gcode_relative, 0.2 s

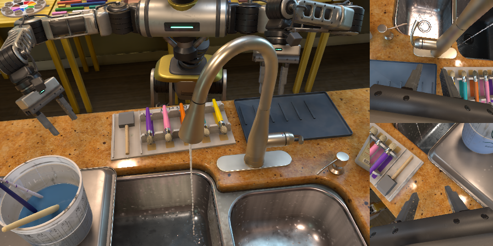R 466 -312 1028, 21 45 -87, 91 -42 0, 60. L 385 264 1099, 50 -4 -86, 2 -100 6, 40. Base. Camera 1045 102 1626, -70 -8 -71, -8 100 -4

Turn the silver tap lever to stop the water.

T2 G91 G1 X37.1 Y37.7 Z-4.2 A0.9 B-2.3 C-1.4 S39.8
